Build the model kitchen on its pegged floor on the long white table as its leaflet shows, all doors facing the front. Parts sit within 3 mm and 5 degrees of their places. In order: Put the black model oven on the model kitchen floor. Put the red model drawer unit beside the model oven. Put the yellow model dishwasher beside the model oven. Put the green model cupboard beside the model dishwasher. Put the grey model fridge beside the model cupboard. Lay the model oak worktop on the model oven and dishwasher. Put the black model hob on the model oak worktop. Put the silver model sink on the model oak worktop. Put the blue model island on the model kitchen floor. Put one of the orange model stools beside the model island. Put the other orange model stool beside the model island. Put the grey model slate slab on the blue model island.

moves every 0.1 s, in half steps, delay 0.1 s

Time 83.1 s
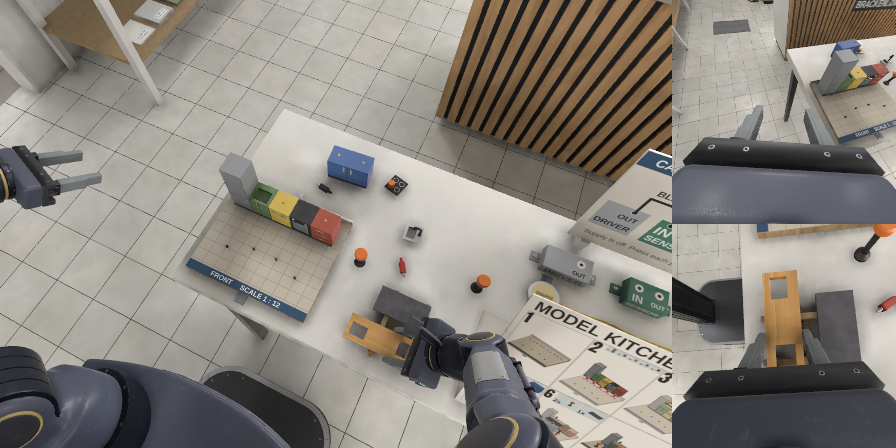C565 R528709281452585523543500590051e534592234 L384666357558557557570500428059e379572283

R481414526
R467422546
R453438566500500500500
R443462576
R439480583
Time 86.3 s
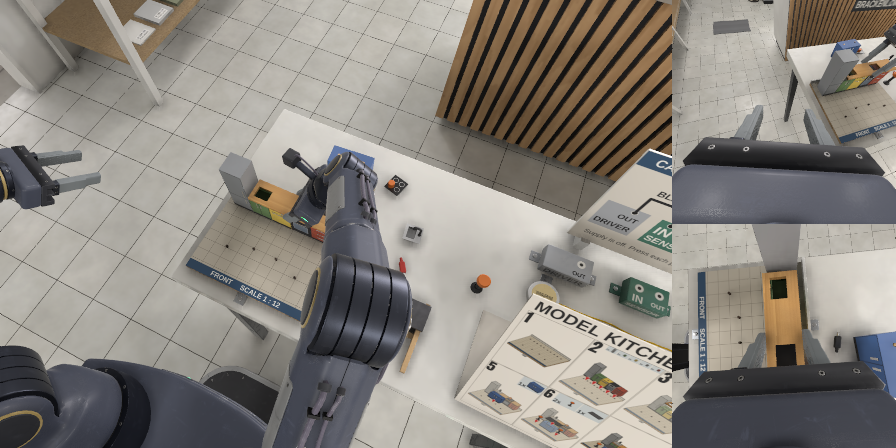C565 R478694350452585523543500590051e504599272 L383666357558557557570500428059e379572283

hold
R500498500
R497500503
R496500501
R496502501
R497502500
R499502499
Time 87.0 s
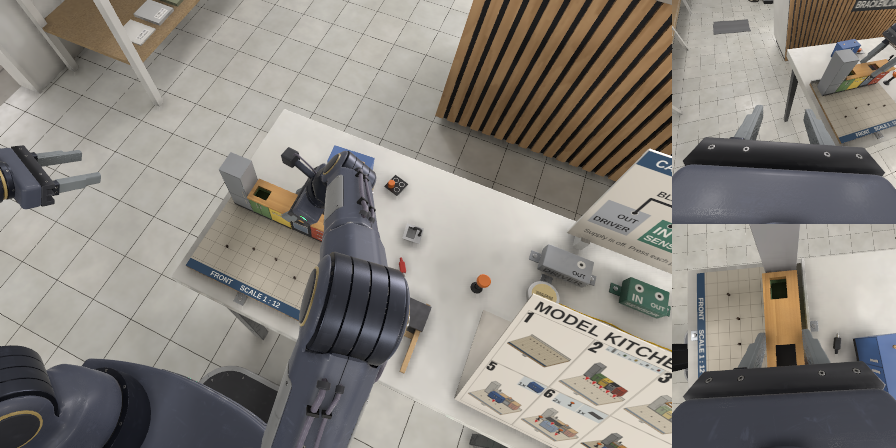C565 R477694350452585523543500590051e504599272 L383666357558557557570500428059e379572283

R500504497
R500508497
R500508497
R501506499
R503506497
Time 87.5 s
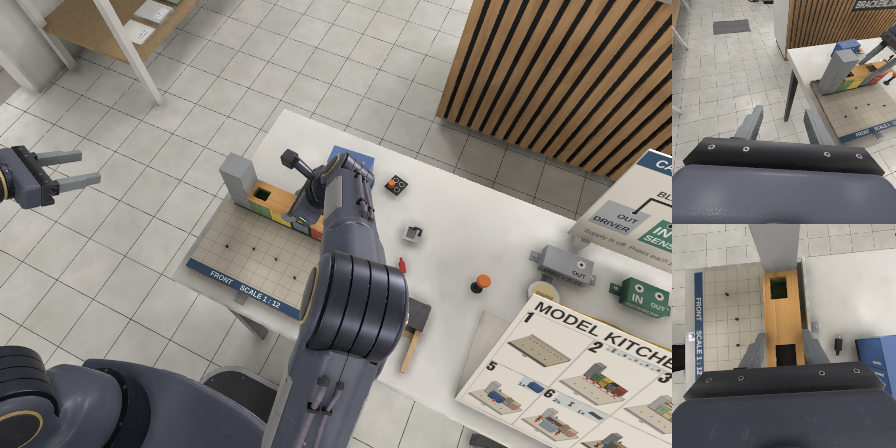C565 R477696351452585523543500590051e504600273 L383666357558557557570500429059e379572283

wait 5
R500498497500500500500
hold
hold
hold
R501498499500500500513
hold
hold
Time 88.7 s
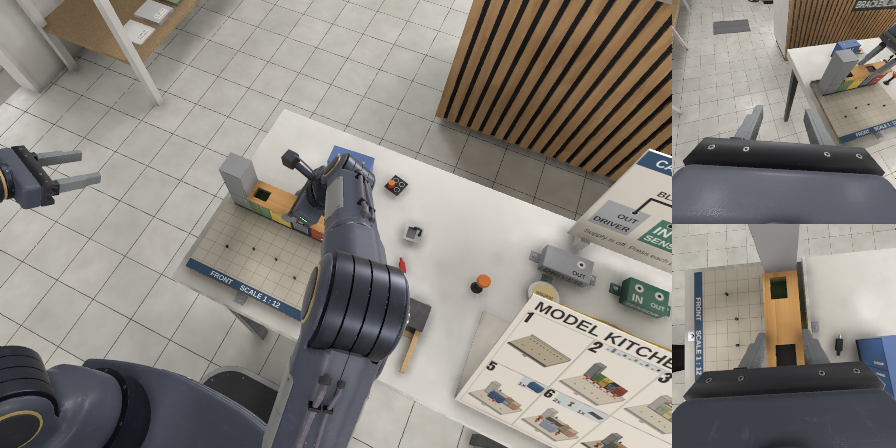C565 R477696351452585522543501590051e504601273 L383666357558557557570500428059e379572283

hold
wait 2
R501496496
R506488494
R517476494500504500500
R537462497503510503500
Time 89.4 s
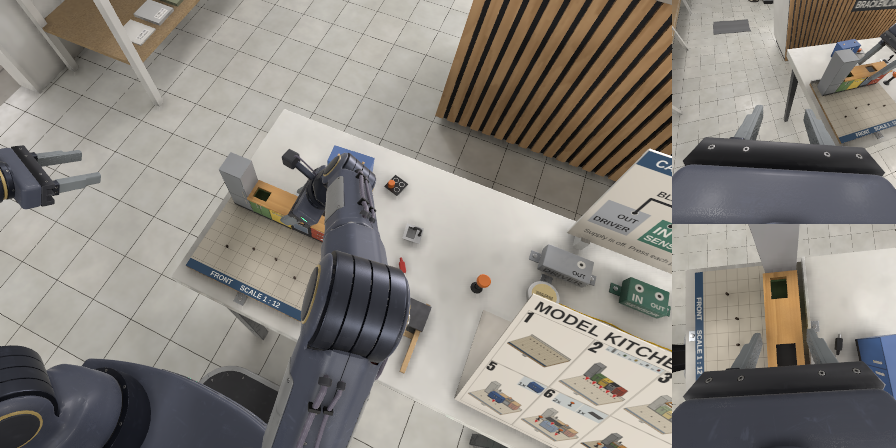C565 R477695350452585522543501590064e504600273 L383666357558557557570500428059e379572283

R557456505504516507500
R571464516507524513500
R580474527509532514500
R582482530511536514500
R580486530513534513500
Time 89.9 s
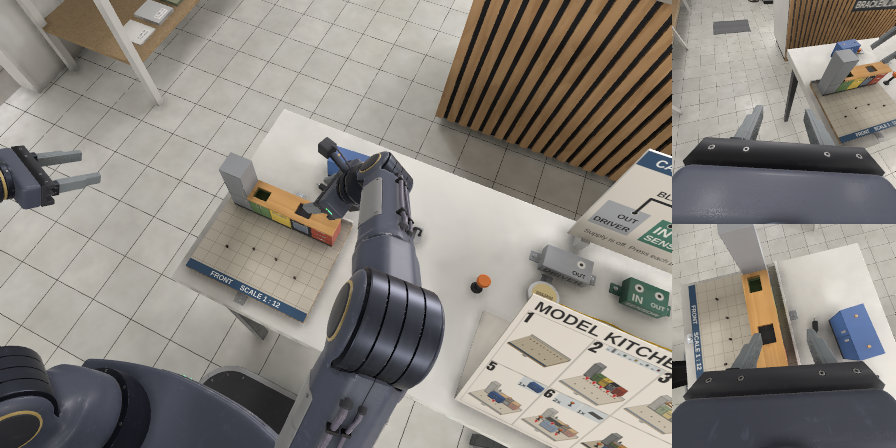C565 R493687354451580535559500581064e512598267 L383666357558557557570500428059e379572283

R581488531514534514500
R580494533514534514500
R582502533514536511500
R581512531516536510500
R581528529516534510500
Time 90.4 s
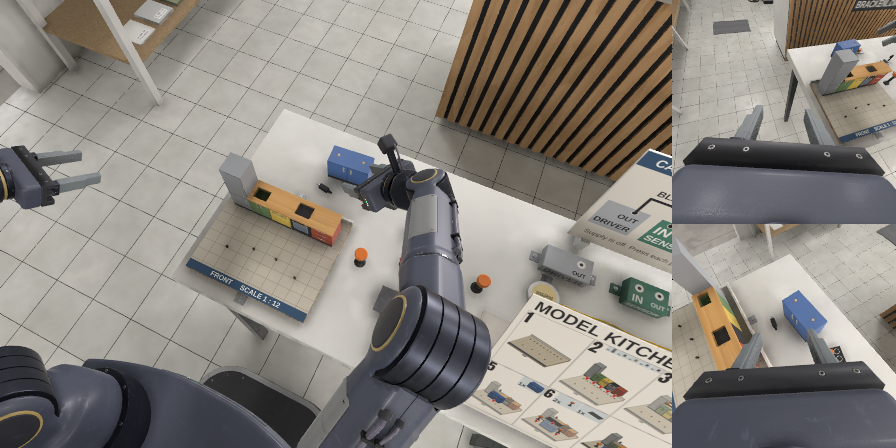C565 R514685363457568559581500558064e523603264 L383666357558557557570500428059e379572283

R574544527514532508500
R560556522513526504500
R543558514511518503500
R528556508507512501500
R517544505504508501500
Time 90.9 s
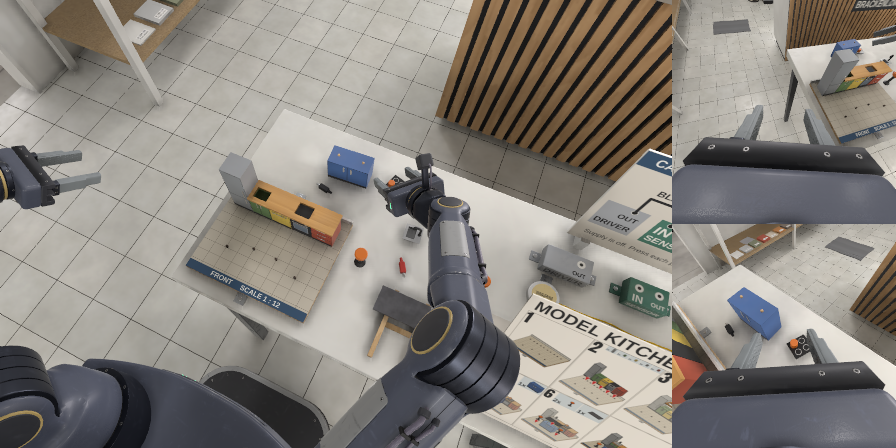C565 R532697370471558576593500536064e534616263 L383666357558557557570500428059e379572283

R507528501
R504516499501502501500
R500504500
hold
hold
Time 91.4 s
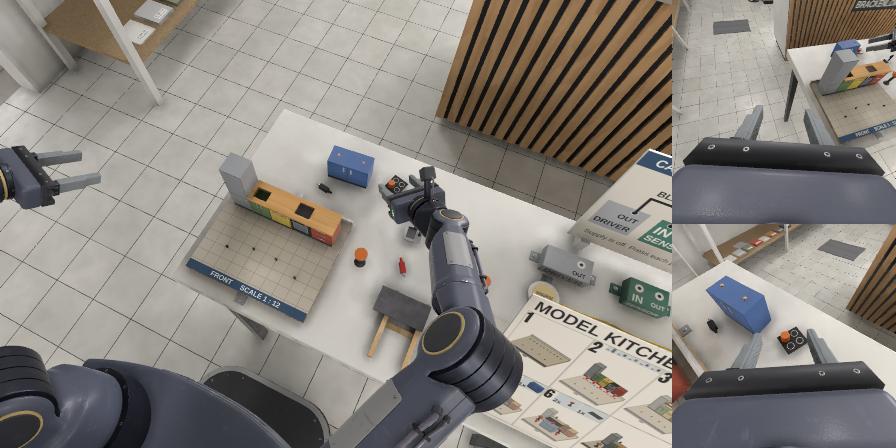C565 R535705371473556578595501532064e538623264 L383666357558557557570500428059e379572283

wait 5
R499498499
hold
hold
R497504503501502499470
R494512509
R493520516
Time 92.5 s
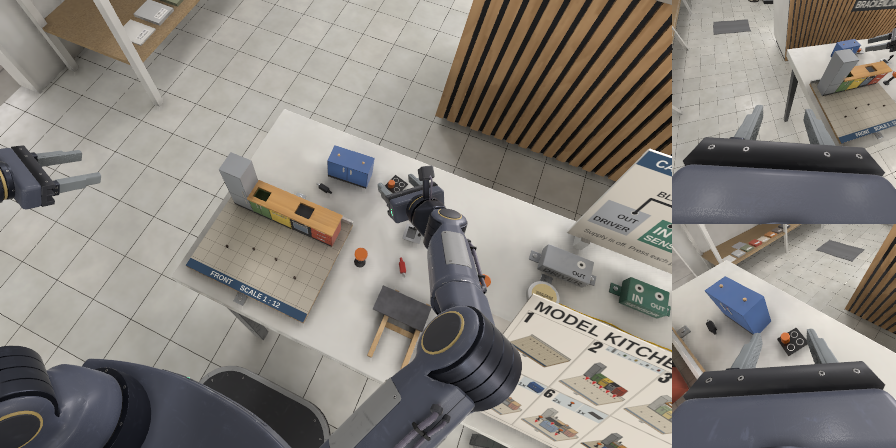C565 R534705371474556579595500532064e538624264 L383666357558557557570500428059e379572283

R493524521500502500500
R493524518
R495520514
R497512509
R499506504
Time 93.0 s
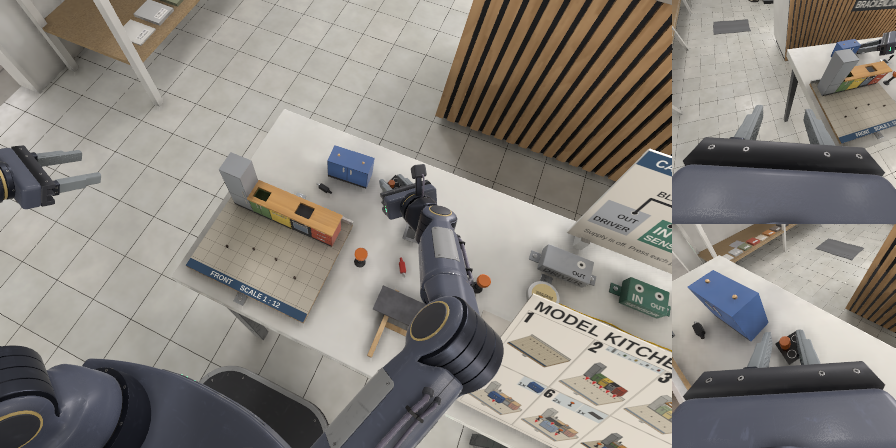C565 R533711376474556579595500531034e536630269 L383666357558557557570500429059e379572283

hold
hold
hold
R499498499500500500473
hold
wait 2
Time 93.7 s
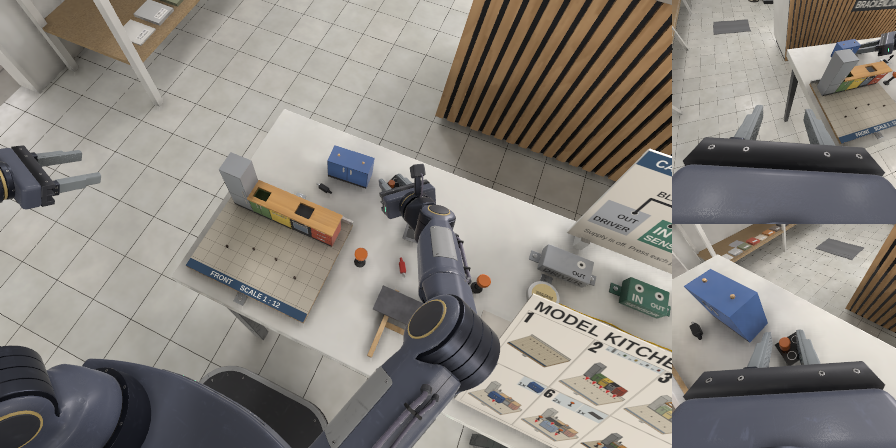C565 R532712377475556579595500531032e535631269 L383666357558557557570500429059e379572283

hold
hold
R500492497
R500480497
R500460497
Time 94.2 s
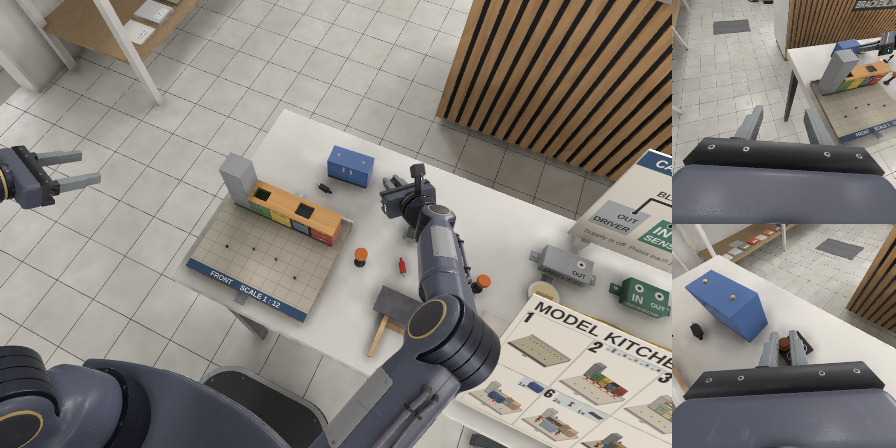C565 R532711377475556579595500531014e535631269 L383666357558557557570500428059e379572283

R497436497
R491414494500508500500
R477404489500518500500
R463412483500526500500
R456434479500534500500
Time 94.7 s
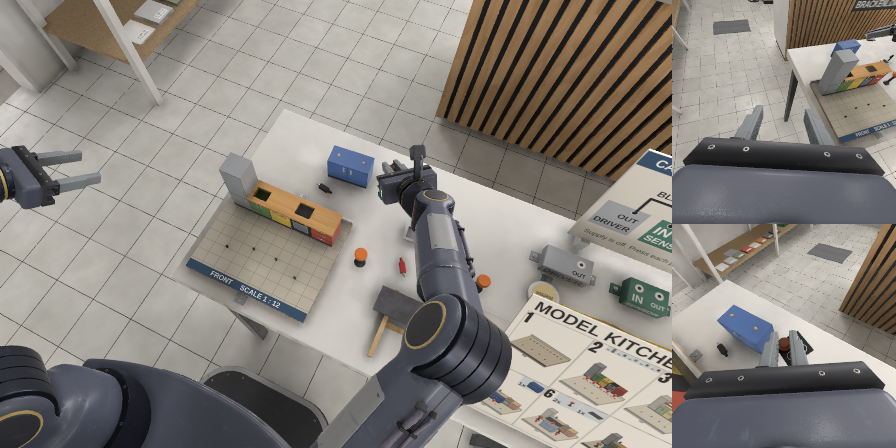C565 R529692376482556581598500522014e532616265 L383666357558557557570500428059e379572283

R452458475500538500500
R449476472499538499500e538518473
R452484472500538500500e523520491
R450488474500540500500e499512513
R453492474500540500500e479506527
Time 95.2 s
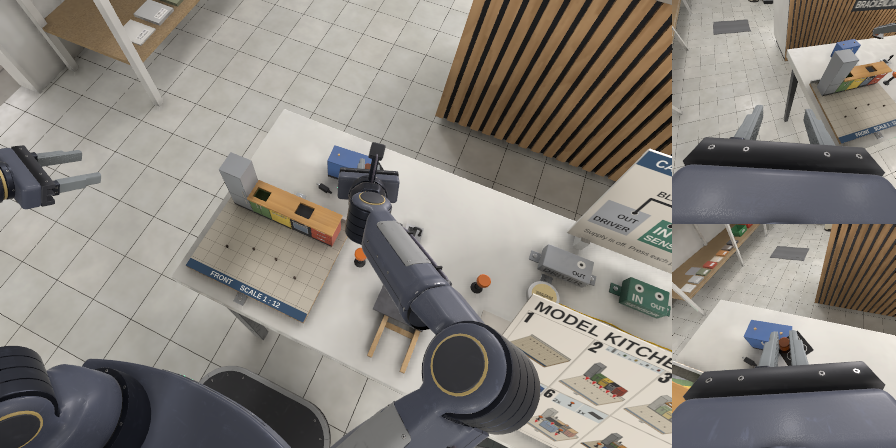C565 R516683369510556582599500488014e536611257 L383666357558557557570500428059e379572283

R452496472501538499500
R450498471501538499500
R450500471500540500500
R449500470500540500500
R449502470500540500500
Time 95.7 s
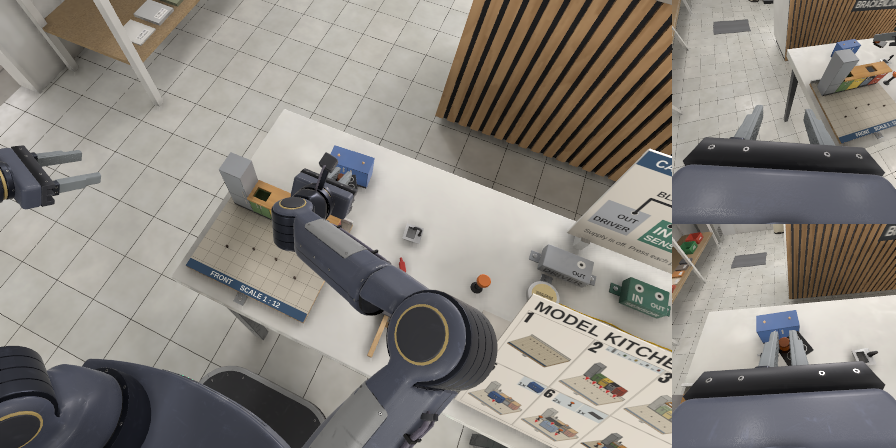C565 R503682362538556574589500454014e528612266 L383666357558557557570500429059e379572283

R449502470500540500500
R450504471499540499500
R452506470499538499500
R459508474500532500500
R464512476500526500500
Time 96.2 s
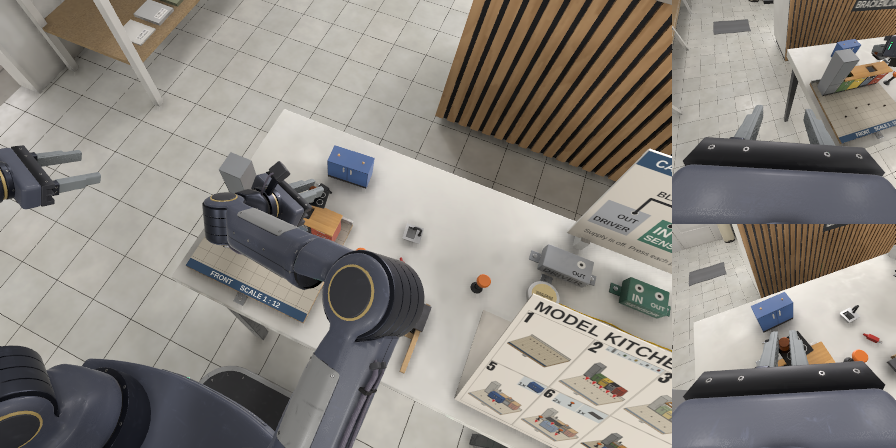C565 R489684355562556556567500426014e511614279 L383666357558557557570500429059e379572283

R473516482500520500500
R483518486500514500500
R493518493
R499514496
hold
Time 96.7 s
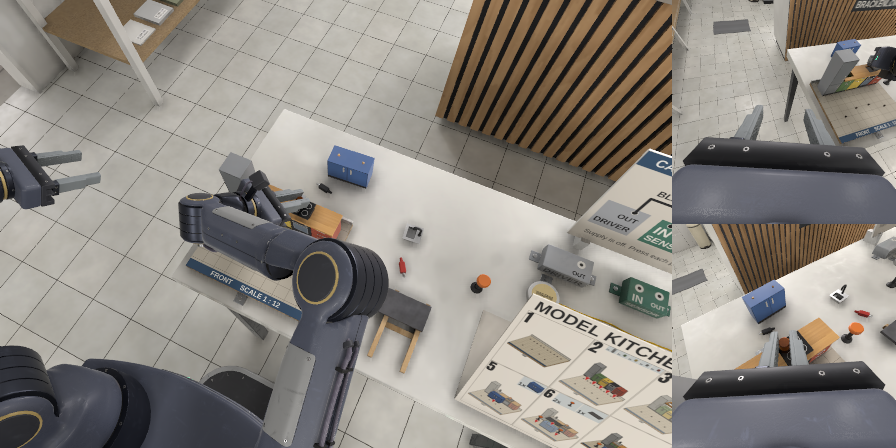C565 R484688352569556547556500417014e501619285 L383666357558557557570500429059e379572283

hold
R503498497
hold
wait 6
R503498497
hold
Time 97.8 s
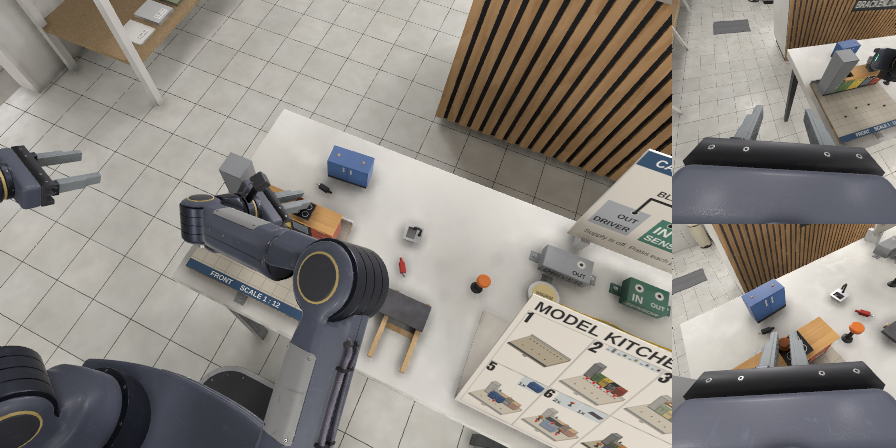C565 R484689352568556547557500418014e501619285 L383666357558557557570500428059e379572283

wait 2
R501500499
R501500501
R501500501
R500502500
R501502499
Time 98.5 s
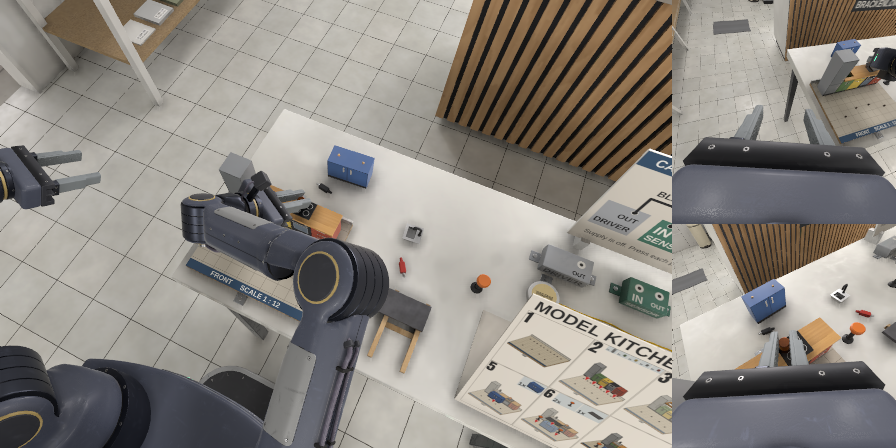C565 R484689352568556547557500418014e501620285 L383666357558557557570500428059e379572283

R501502499
R501502499
R500506497
R500506497
R501506499
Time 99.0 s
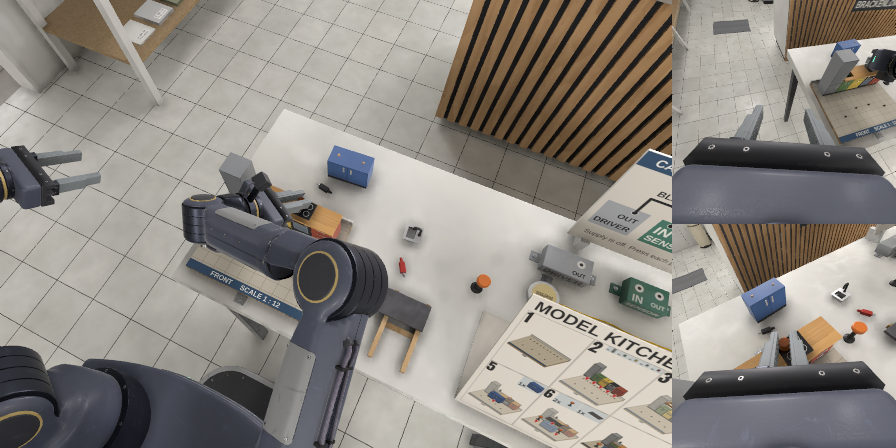C565 R484690352568556547557500418014e501620286 L383666357558557557570500428059e379572283

R503506497
R501506496
R500502497
hold
hold
hold
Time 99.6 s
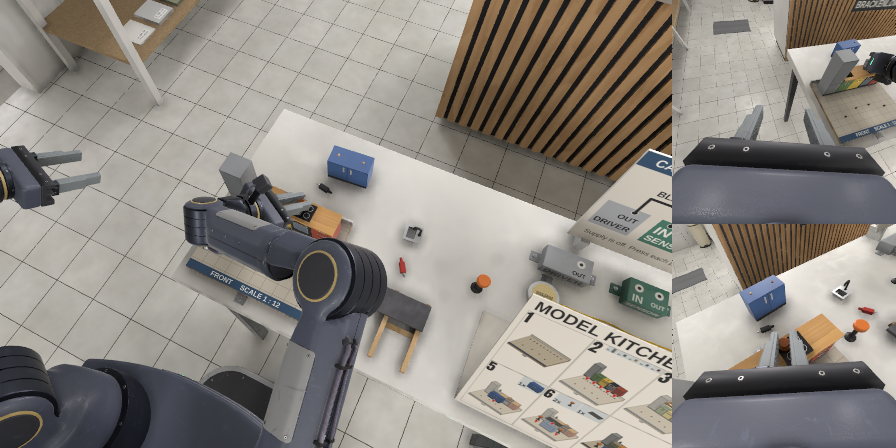C565 R484692352568556547557500418014e501621286 L383666357558557557570500428059e379572283

hold
hold
R501500499500500500514
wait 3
R497494494
R493484490
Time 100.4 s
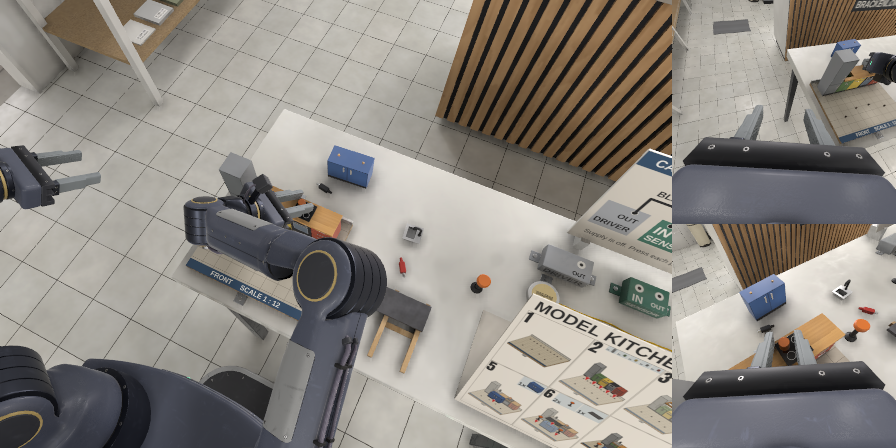C565 R484692352568556547557500418028e501622286 L383666357558557557570500428059e379572283

R490470485
R494454477501496501500
R521454473500488500500
R563464475500480500500
R596478479500474500500 L503498497
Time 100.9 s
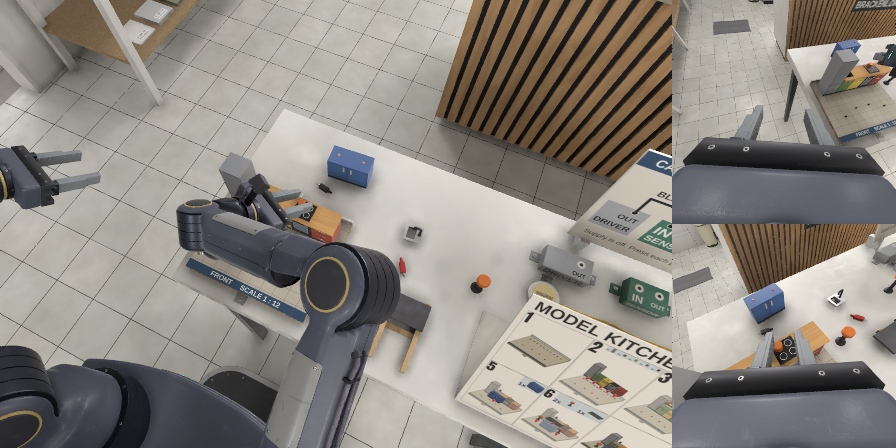C565 R486683348565556551562500421028e504615282 L383666357559557557570500428059e379572283

R604486482500472500500e602468421
R604490482500472500500
R600494483500472500500
R603500483500472500500
R602506482500472500500
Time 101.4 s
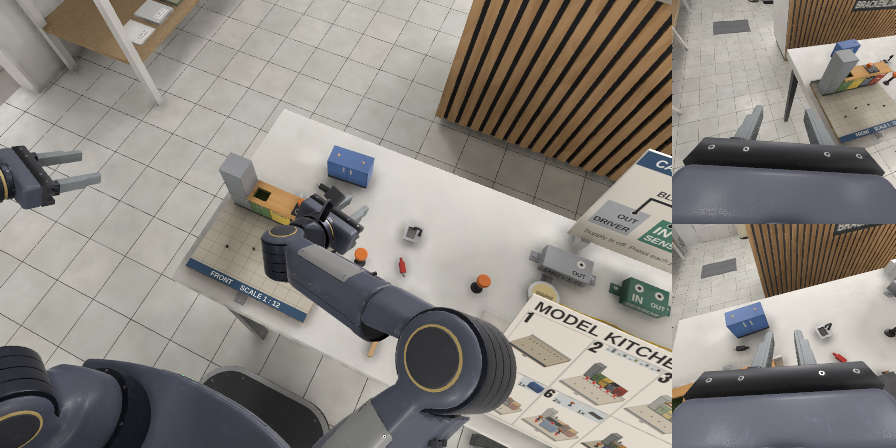C565 R513680343550556566580500440028e529605261 L383666357559557557570500428059e379572283

R600516483500474500500
R596530485500474500500
R580542486501478501500
R566552486501482501500
R542552491500488500500
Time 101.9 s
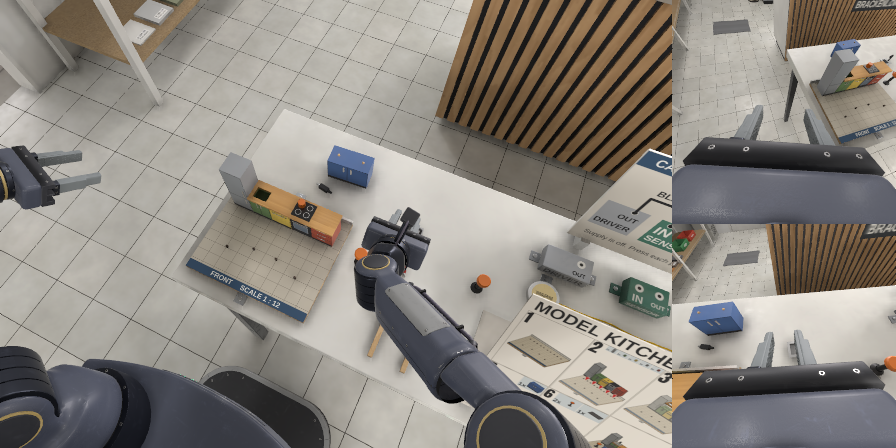C565 R538688340534556576591500459028e543606240 L383666357559557557570500428059e379572283

R527546495500492500500
R516536496
R510524496500498500500
R506510497
R501502499
